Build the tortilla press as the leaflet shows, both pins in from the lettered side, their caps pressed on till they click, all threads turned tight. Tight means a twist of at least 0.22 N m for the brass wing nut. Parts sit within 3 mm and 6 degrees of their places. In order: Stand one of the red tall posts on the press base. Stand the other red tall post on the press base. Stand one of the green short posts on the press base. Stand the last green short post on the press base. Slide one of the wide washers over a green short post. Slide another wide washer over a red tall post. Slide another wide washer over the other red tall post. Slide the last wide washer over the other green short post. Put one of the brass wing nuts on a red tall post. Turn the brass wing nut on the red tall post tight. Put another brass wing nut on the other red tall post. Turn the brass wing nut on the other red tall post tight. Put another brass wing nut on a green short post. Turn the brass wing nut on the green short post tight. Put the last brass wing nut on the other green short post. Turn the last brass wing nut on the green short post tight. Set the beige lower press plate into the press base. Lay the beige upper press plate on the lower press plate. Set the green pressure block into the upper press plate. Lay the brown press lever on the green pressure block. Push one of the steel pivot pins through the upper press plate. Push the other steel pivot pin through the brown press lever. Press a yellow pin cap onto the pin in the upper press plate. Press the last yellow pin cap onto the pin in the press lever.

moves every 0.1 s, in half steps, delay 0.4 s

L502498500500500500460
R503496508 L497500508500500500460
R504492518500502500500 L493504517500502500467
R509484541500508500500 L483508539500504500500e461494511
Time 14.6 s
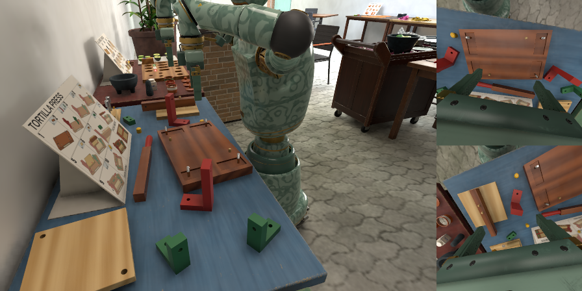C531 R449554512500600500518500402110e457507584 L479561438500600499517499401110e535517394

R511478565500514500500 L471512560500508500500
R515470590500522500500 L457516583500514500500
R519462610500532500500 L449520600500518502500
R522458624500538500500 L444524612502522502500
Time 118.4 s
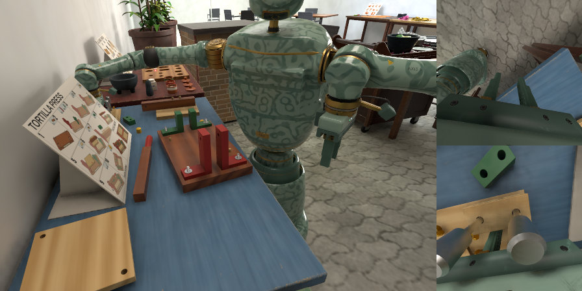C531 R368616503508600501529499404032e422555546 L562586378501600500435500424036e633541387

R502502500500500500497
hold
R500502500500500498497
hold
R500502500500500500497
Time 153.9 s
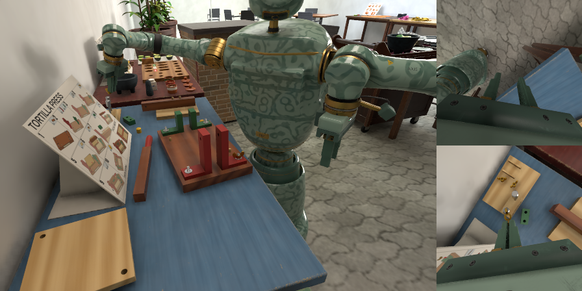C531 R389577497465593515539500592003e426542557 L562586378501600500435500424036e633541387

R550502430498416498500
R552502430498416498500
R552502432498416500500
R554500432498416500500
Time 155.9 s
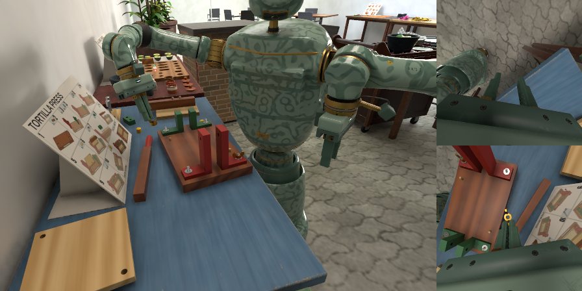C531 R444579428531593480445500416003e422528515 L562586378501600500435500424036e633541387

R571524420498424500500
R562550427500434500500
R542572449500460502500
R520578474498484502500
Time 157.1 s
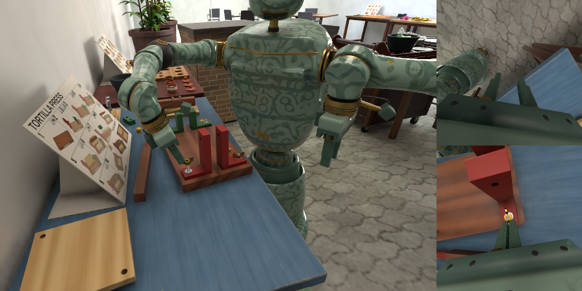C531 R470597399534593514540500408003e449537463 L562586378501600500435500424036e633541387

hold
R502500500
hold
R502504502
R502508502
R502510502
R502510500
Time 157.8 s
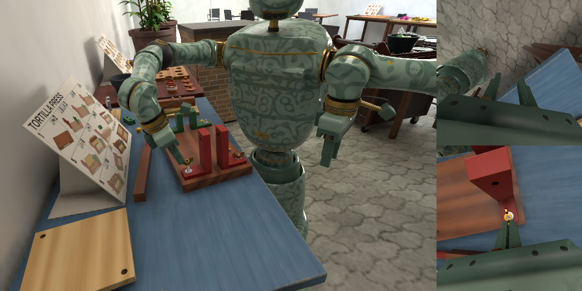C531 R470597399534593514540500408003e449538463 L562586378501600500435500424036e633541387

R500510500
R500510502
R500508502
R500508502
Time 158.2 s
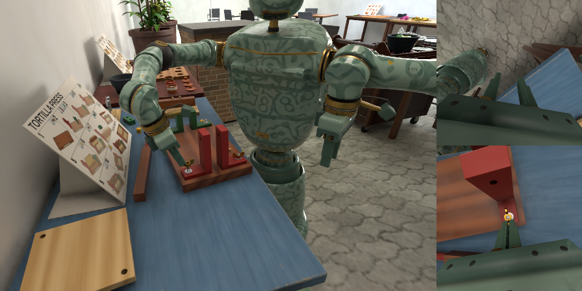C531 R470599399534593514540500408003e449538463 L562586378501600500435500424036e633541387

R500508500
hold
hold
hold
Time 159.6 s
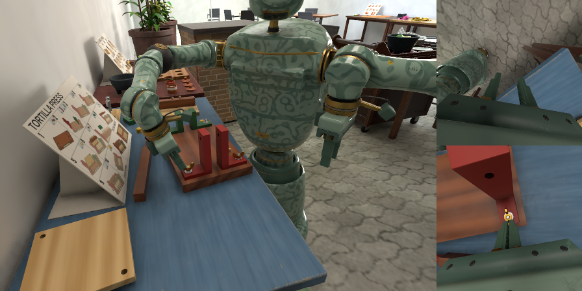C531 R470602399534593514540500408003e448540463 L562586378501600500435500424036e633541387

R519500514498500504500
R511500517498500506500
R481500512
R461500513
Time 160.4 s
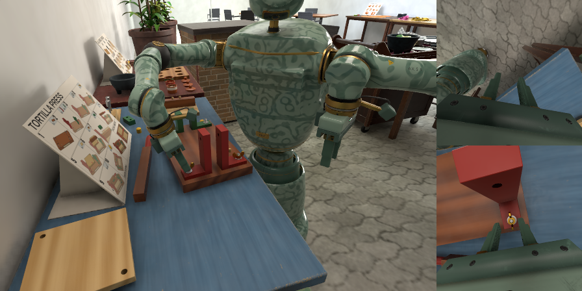C531 R470603402531594513540500408038e445539465 L562586378501600500435500424036e633541387

R552498520
R554500499
R542500475
R517500461
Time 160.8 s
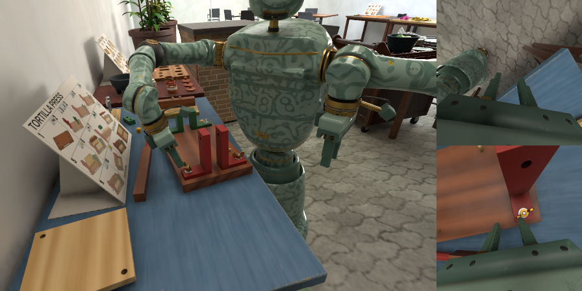C531 R467603408531594513539499408038e439538472 L562586378501600500435500424036e633541387

R492500455
R467500463
R448500480
R446502503
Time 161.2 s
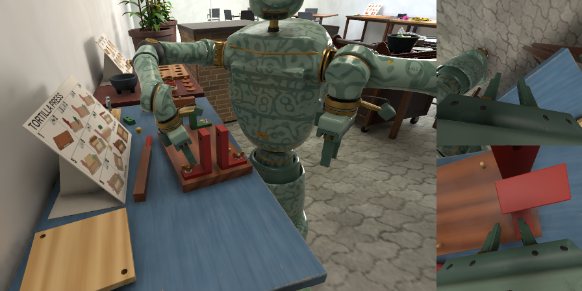C531 R476603409531594513539500408037e441538470 L562586378501600500434500424036e633541387

R462500527
R486498541
R512498545
R535498539
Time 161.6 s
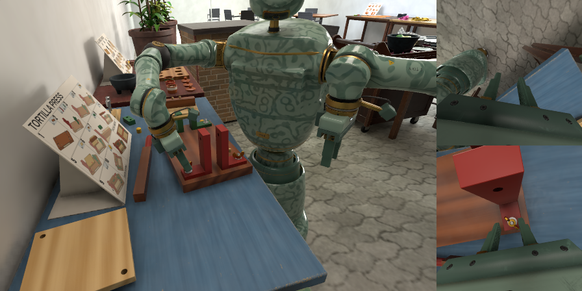C531 R471603402531594513540500408038e446539465 L562586378501600500435500424036e633541387

R552498520
R554498499
R542500475
R517500461
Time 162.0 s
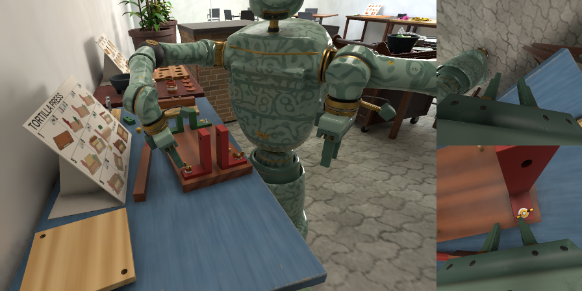C531 R467603408531594513539499408038e439538472 L562586378501600500435500424036e633541387

R492500455
R467500461
R448500480
R446502503
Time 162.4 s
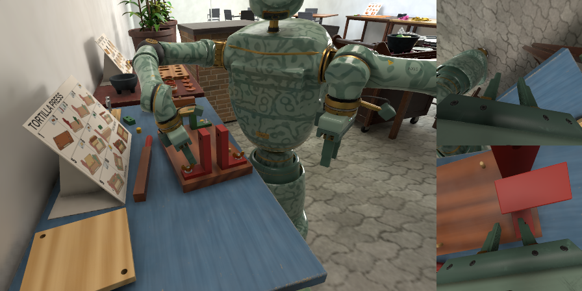C531 R476603409531594513539500408037e441538470 L562586378501600500434500424036e633541387

R460500527
R485498541
R512498545
R537498539
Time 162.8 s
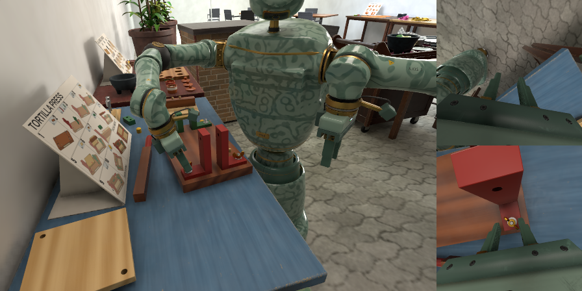C531 R471603402531594514540500408038e446540465 L562586378501600500435500424036e633541387

R552498520
R554498499
R542500475
R517500461
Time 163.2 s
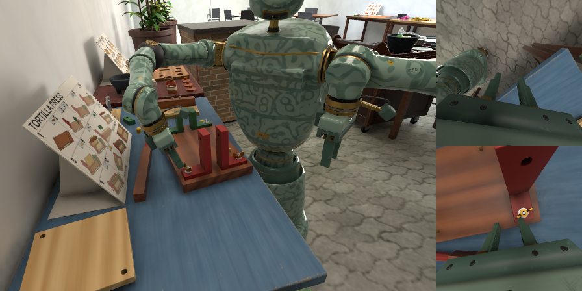C531 R467604408531594513539499408038e439539472 L562586378501600500435500424036e633541387

R490500457
R465500463
R448500480
R448502502
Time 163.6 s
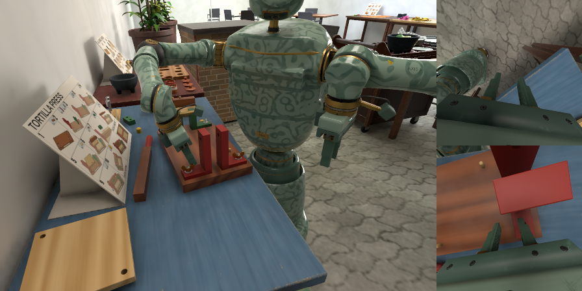C531 R476604409531594513539500408037e441539470 L562586378501600500434500424036e633541387

R462500527
R484498543
R512498547
R535498539e480486524
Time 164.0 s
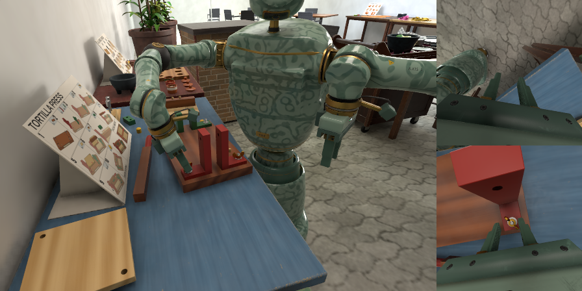C531 R471604402531594514540500408038e445540465 L562586378501600500435500424036e633541387

R552498520e498490504
R554498499e513496487
R540500475
R515500463
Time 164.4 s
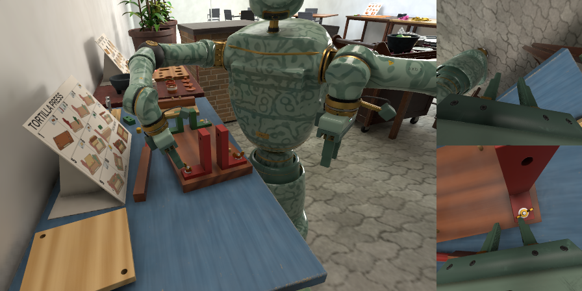C531 R467604408531594513539499408038e439539472 L562586378501600500435500424036e633541387

R489502459
R477504464
R482506472
R495506484
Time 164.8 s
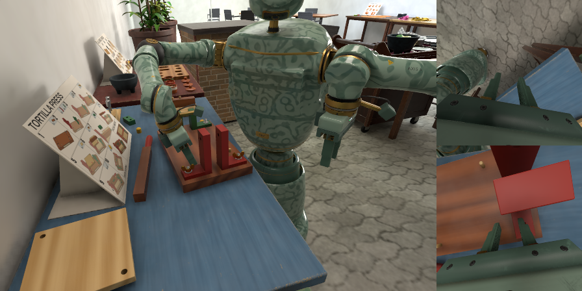C531 R476604409531594513539500408037e441538470 L562586378501600500434500424036e633541387

hold
hold
hold
hold
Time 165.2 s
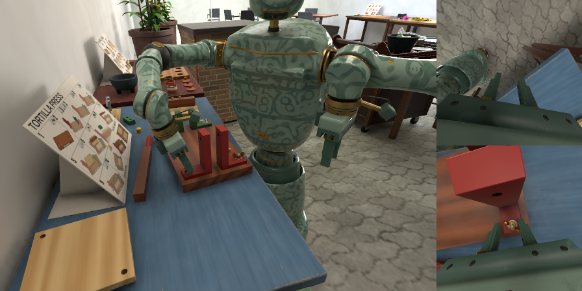C531 R473605402531594513540500408038e446540465 L562586378501600500435500424036e633541387

hold
R500498500500500500462
hold
R500500502
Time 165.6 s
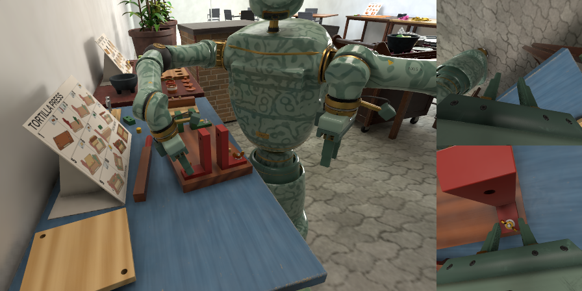C531 R474605401531594513540500408038e447540464 L562586378501600500435500424036e633541387

hold
hold
R500500500498514500500
R500500500500528500500
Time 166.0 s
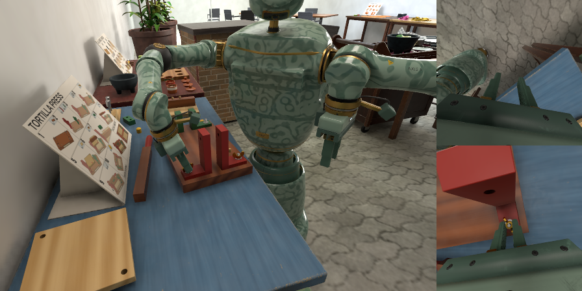C531 R474605401531594513540500408014e447540464 L562586378501600500435500424036e633541387

R500500500500536500500
R500500500500538500500
R500500500500540500500
R498500500500540500500
R498500502498538500500
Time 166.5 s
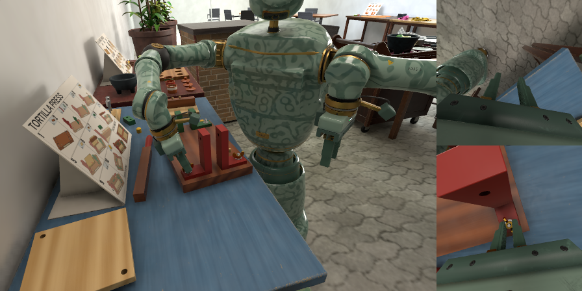C531 R474605401533594509528500404014e445541466 L562586378501600500435500424036e633541387

R498500502498538500500
R498500500500538500500
R498500500500538500500
R498500500500540500500
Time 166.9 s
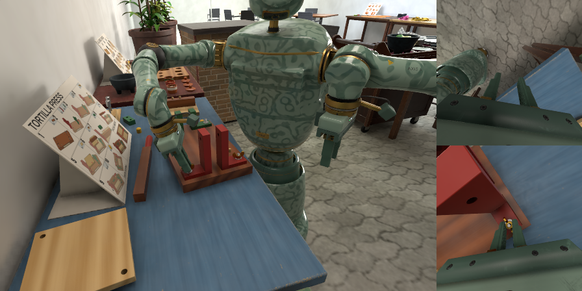C531 R474605401534594500500500400014e440541470 L562586378501600500435500424036e633541387

R498500502500540500500
R498500502500540500500
R498500502500540500500
R498500502500532500500
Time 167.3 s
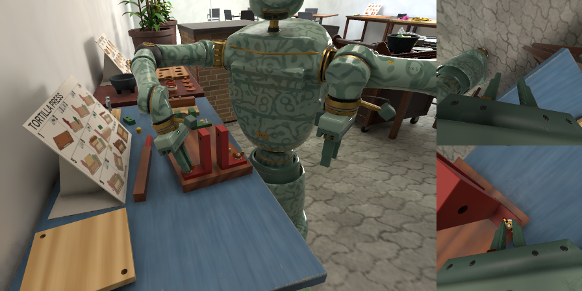C531 R474605401533594490473500404014e437541474 L562586378501600500435500424036e633541387

R498500502500522502500
R498500502500516502500
R500498502500496500500
hold
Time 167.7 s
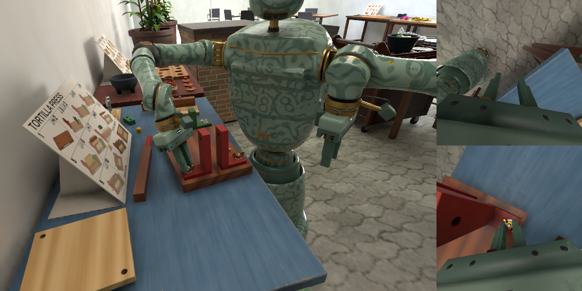C531 R474605401530594482448500414014e434540477 L562586378501600500435500424036e633541387

hold
hold
hold
R500498502498500500520
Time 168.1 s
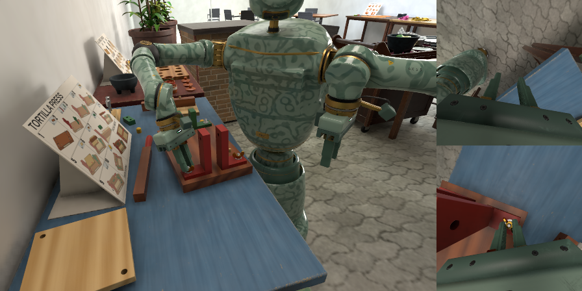C531 R474605401529594482446501416014e434540478 L562586378501600500435500424036e633541387

hold
hold
hold
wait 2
R500488500
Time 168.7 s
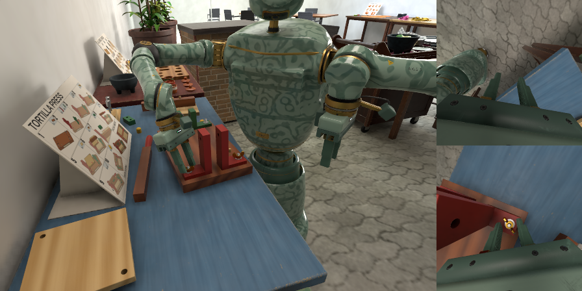C531 R474605401529594481446500416034e434540478 L562586378501600500434500424036e633541387

R500474502
R498452506500502500500
R491438517500508502500
R472446550503528506500
R449468584507550509500
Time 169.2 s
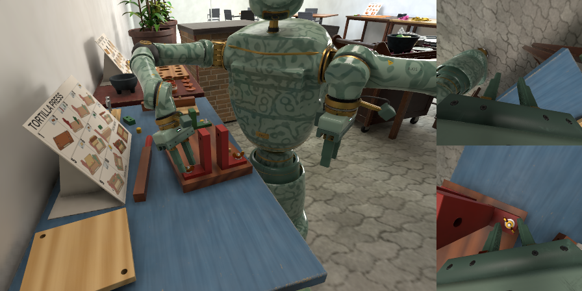C531 R474603401529594481446500416034e434540478 L562586378501600500435500424036e633541387

R437484601511566509500
R437490603515572509500
R442492597517574509500
R444492596519576508500
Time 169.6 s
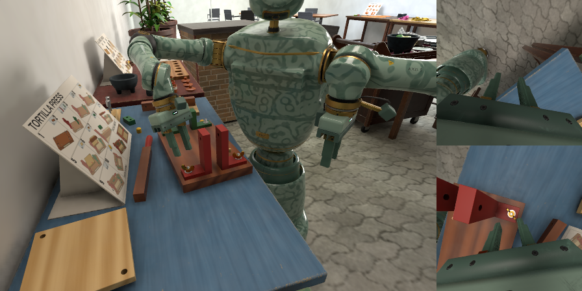C531 R469593408524595479435499424034e431533484 L562586378501600500435500424036e633541387

R446490596520578504500
R446488598520578502500e494482568
R445488602520576500500
R445486604520570500500
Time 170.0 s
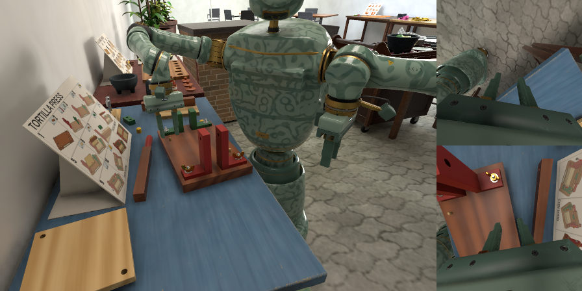C531 R457591428507598480406500466034e424527503 L562586378501600500435500424036e633541387

R450486596516558497500
R459488579512544497500
R471492556508528497500
R483496535506516499500
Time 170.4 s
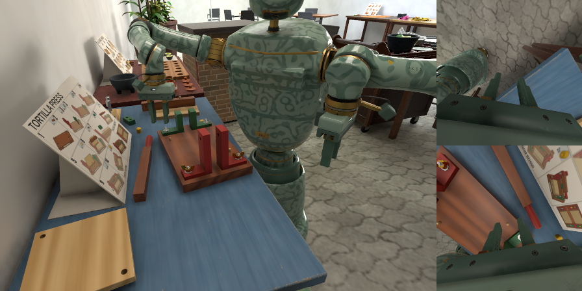C531 R445589449499600492402500521034e422525519 L562586378501600500435500424036e633541387

R493498517
hold
hold
hold
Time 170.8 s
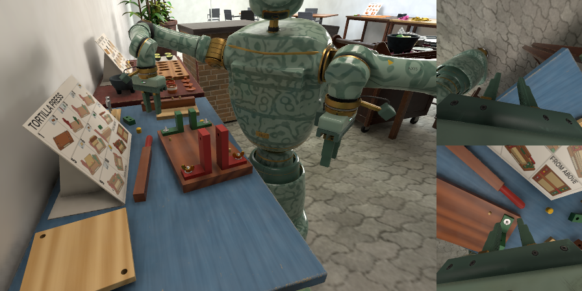C531 R437586463500600498412501547034e422527533 L562586378501600500435500424036e633541387

B498498497
B493490488
B486481476
B480472464
B475466456
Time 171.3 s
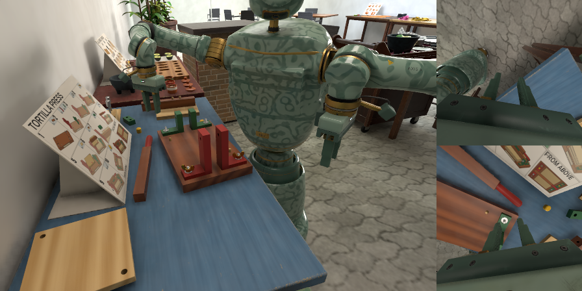C531 R437586464500600500413500548034e422528535 L562586378501600500435500424036e633541387

B472463452
B471463452
B474466456
B480472464
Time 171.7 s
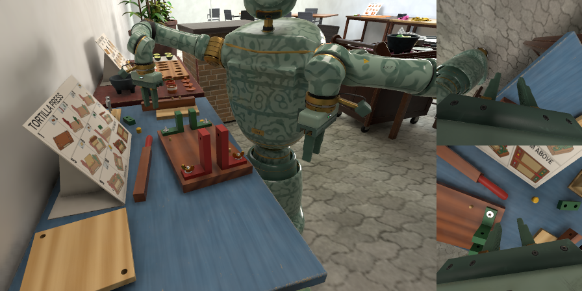C531 R431586480499600500416499554034e421528552 L550586386500600500430500429036e622541391

B487481476
B494491489
hold
hold
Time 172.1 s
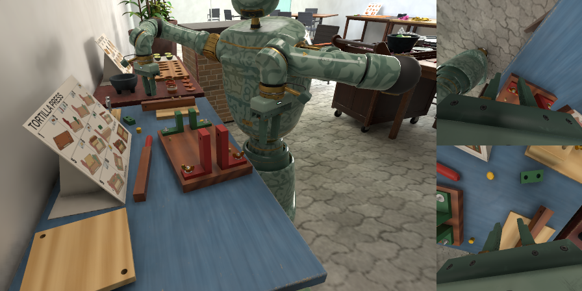C531 R423586517500600500424500565034e422528589 L528585408501600500421500439036e600541402

hold
hold
hold
hold
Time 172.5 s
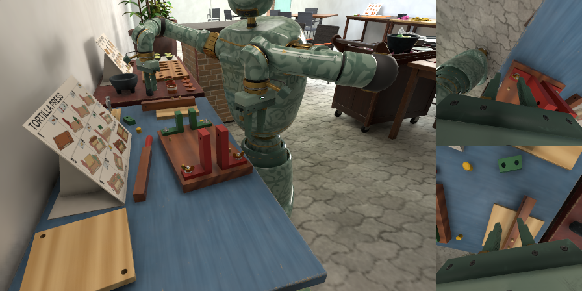C531 R421586528500600500427500568034e424528601 L521586415501600500418500442036e593541406

hold
hold
R498488500500500500482
R492478499
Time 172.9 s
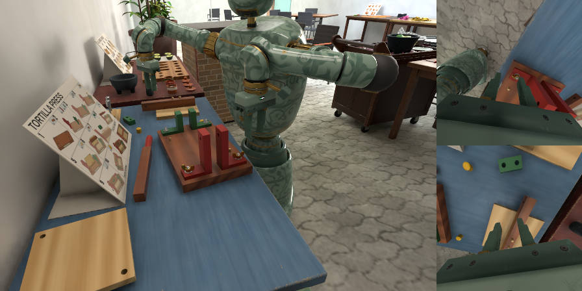C531 R421586528500600500427500568034e424528601 L521586415501600500418500442036e593541406

R470474497498500502500
R442476495494500505500
R410486492491500509500
R388494491489500511500
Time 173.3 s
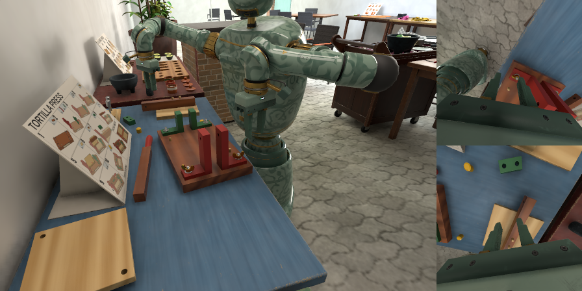C531 R420585528500600500427500568017e424527600 L521586415501600500418500442036e593541406

R377500488485500515500
R371498485483500517500
R371498485482500519500
R371500483482500519500e488508473
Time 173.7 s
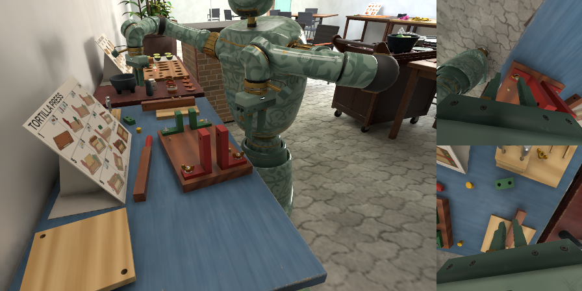C531 R406581526495600495427500568016e424527600 L521586415501600500418500442036e593541406

R375510485482500519500e485512467
R381526488485500517500e483520462
R399556489487500513500
R422580491491502511500
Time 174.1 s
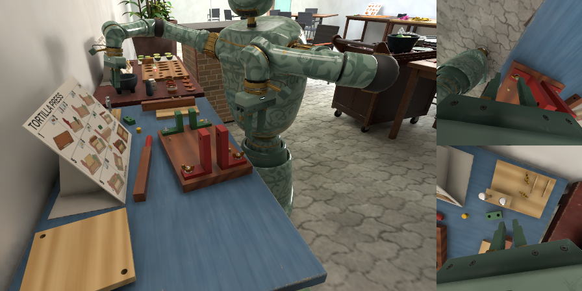C531 R379581523485597483427500568016e422529597 L521586414501600500418500442036e593541406

R456586496493502507500
R480580500
R494558499
R500536500
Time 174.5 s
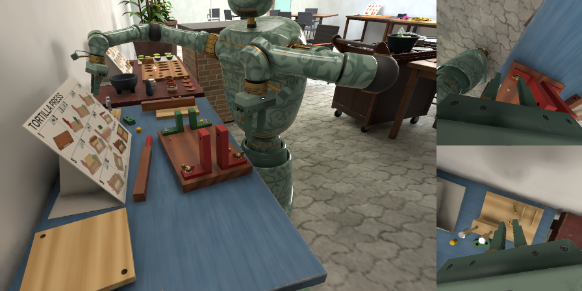C531 R356589520477594474427501568016e418533589 L521586414501600500418500442036e593542406

R502516500
R502504500
hold
hold
